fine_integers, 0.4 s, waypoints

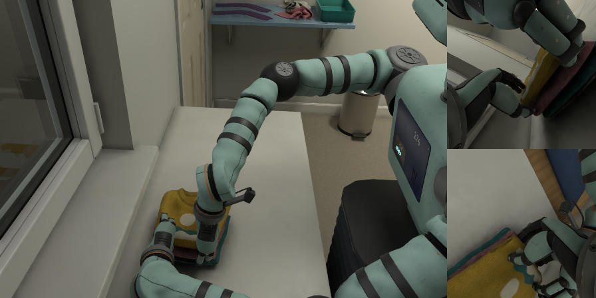R 511 81 869, 18 -56 -81, 8 83 -56, 36, tips 12 15 105, 18 64 105, 4 64 105. L 611 71 870, 29 -59 -75, 8 80 -59, 39, tips 13 -13 104, 18 -65 105, 4 -65 105. Base. Camera 429 658 1542, 6 -81 -58, -100 -8 1
51139,8070,86867,312,28157,-8735,3635,1243,1499,10465,1758,6394,10546,361,6394,10501,61064,7134,86971,-301,26868,-9064,3949,1307,-1311,10416,1766,-6531,10505,371,-6511,10524,0,0,0

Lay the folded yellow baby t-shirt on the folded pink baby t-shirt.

51054,7153,86949,227,28014,-9349,3187,1248,1830,10466,1757,6173,10546,361,6353,10502,60913,6092,87117,-486,26622,-9603,3772,1314,-1479,10419,1767,-6522,10606,374,-6538,10519,7,24,1
